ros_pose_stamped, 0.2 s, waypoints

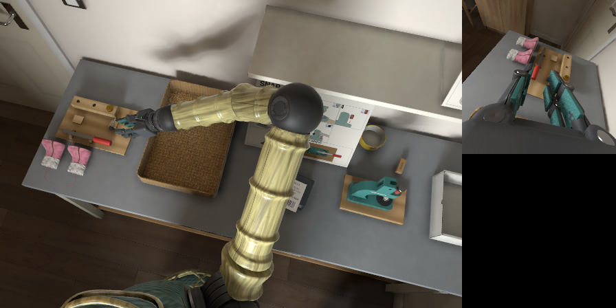R 725 -87 210, 41 70 -59, 86 -50 0, 30. Base. Camera 96 -222 1370, 33 -14 -94, -37 -93 1
pose: {position: {x: 0.7247, y: -0.0867, z: 0.2098}, orientation: {x: -0.774, y: -0.444, z: -0.391, w: 0.225}}
gripper: {position: 0.0296}
base: {forward: 0.0000, left: 0.0000, turn_left: 0.000}

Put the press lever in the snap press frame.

pose: {position: {x: 0.7450, y: -0.0625, z: 0.1998}, orientation: {x: -0.768, y: -0.451, z: -0.393, w: 0.230}}
base: {forward: -0.0001, left: 0.0000, turn_left: 0.001}
